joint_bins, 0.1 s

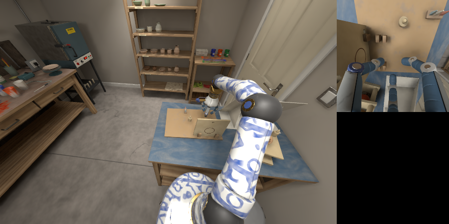R joints 24 42 32 75 -22 68 32, 610 -46 145, 1 0 -100, 92 -39 1, 45, tips 0 -30 147, 27 15 147, -26 16 147. Torso joints 554. Base. Camera 20 161 720, 70 9 -71, 12 -99 0

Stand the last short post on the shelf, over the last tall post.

117 134 125 123 126 128 137 81 128 128 128 128 128 128 128 128 128 128 128 128 128
